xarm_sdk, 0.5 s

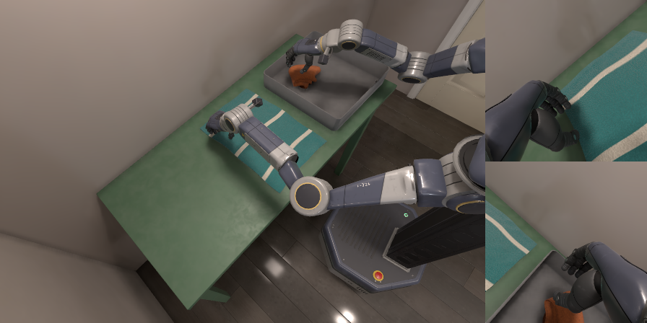R 632 -132 967, 22 2 -97, 97 4 22, 37, tips 15 21 125, 21 73 125, 4 73 125, -12 74 122, -28 75 109. L 723 214 888, 3 -1 -100, -98 21 -4, 39, tips 15 -20 125, 21 -74 125, 4 -73 125, -13 -74 121, -28 -76 109. Base. Camera 279 608 1707, 34 -35 -87, -81 -58 -8
right.set_servo_cartesian([631.6, -131.6, 967.3, 167.2, -0.8, 92.3])
right.set_gripper_position(330)
right.move_thumb(15.3, 20.9, 124.5)
right.move_index(20.7, 73.2, 125.1)
right.move_middle(4.0, 73.3, 125.0)
right.move_ring(-12.4, 73.9, 121.7)
right.move_little(-28.0, 75.4, 109.3)
left.set_servo_cartesian([722.6, 214.2, 888.2, -178.0, -0.1, -102.1])
left.set_gripper_position(342)
left.move_thumb(15.2, -19.9, 124.8)
left.move_index(21.3, -73.5, 125.5)
left.move_middle(3.6, -73.4, 125.3)
left.move_ring(-12.6, -73.9, 121.4)
left.move_little(-28.0, -75.9, 109.4)
base.move(0.0, 0.0, 0.0)

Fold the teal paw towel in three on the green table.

right.set_servo_cartesian([680.2, -32.4, 957.5, 174.2, 0.0, 87.9])
right.set_gripper_position(339)
right.move_thumb(15.4, 20.2, 124.6)
right.move_index(20.7, 73.6, 125.5)
right.move_middle(4.1, 73.3, 125.5)
right.move_ring(-12.4, 74.0, 121.7)
right.move_little(-27.9, 75.4, 109.3)
left.set_servo_cartesian([723.1, 214.3, 875.3, -178.0, -0.1, -102.1])
left.set_gripper_position(340)
left.move_thumb(15.3, -19.9, 124.8)
left.move_index(21.3, -73.3, 125.1)
left.move_middle(3.6, -73.3, 124.8)
left.move_little(-27.9, -76.1, 109.4)
base.move(-0.1, 0.0, 0.0)
